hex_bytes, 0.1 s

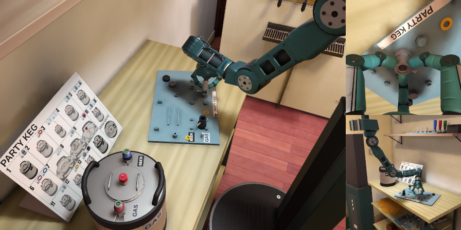R 140 857 942, 0 100 0, -93 -1 -37, 21, tips 0 -20 135, 15 9 136, -17 10 136. Base. Camera 1705, 0 73 68, 100 0 0

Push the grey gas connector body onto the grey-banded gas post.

7F88357778008017ABF4A800800800800800800800800800800800800
